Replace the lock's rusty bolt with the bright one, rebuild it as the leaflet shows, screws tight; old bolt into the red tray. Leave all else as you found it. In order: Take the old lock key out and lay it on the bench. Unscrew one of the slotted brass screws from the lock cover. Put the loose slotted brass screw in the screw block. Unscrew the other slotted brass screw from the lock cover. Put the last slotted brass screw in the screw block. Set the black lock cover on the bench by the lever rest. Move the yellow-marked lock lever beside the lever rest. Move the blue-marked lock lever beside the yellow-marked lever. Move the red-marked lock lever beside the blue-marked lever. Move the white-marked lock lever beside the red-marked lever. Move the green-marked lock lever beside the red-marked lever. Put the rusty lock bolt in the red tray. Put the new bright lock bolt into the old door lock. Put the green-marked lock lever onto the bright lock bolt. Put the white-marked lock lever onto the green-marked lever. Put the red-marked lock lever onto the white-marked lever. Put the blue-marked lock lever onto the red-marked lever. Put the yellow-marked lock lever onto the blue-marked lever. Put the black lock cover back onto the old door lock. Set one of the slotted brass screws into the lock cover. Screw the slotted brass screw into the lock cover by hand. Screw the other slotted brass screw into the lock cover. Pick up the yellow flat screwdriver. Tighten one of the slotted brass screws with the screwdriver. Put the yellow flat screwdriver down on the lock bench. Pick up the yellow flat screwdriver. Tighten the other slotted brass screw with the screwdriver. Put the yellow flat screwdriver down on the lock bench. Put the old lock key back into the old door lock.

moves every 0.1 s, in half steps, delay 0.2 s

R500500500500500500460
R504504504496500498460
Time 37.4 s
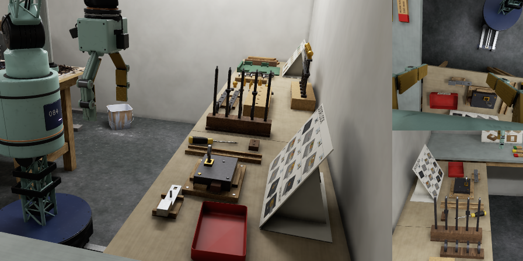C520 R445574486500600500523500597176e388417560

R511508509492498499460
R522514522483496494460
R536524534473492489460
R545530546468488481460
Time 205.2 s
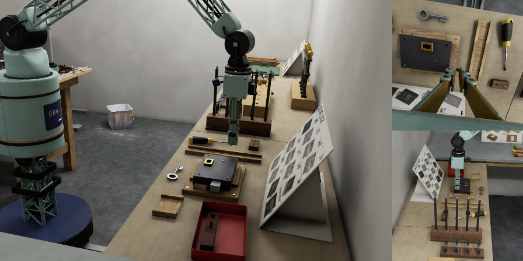C520 R539618553501600501524499597010e453460587

R438500408
R440498410
R440500410
R443504414
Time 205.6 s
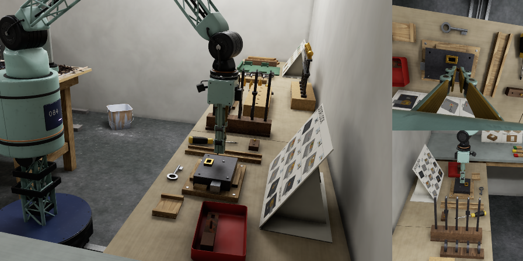C520 R526618533501600501524499597010e446457575

R452510429
R467518451
R485522475
R495518492
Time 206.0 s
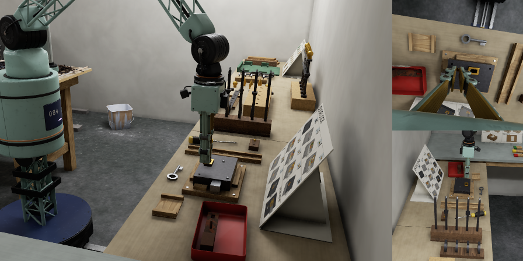C520 R514619515501600501524498597010e439457564

R500512500
R500506500
hold
hold
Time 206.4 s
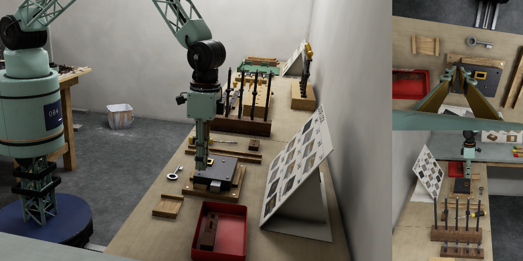C520 R512623512500600500524500597010e439460562

hold
R500502500
R500504500502498498500
R500508500504498498500
R500510500504500498500
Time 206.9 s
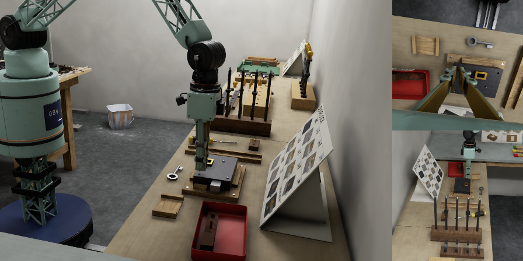C520 R512623512500600500524500597010e439460561

R500510500
R500510500
R500510500
R500510500
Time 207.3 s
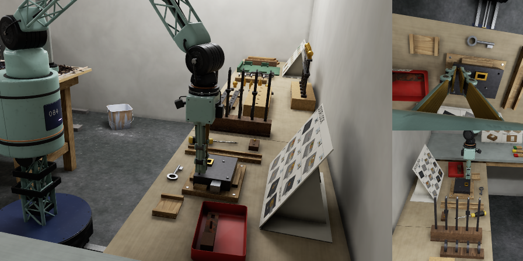C520 R512625512502600502523497597010e439461560

R500508500
R500506500
hold
R500500500
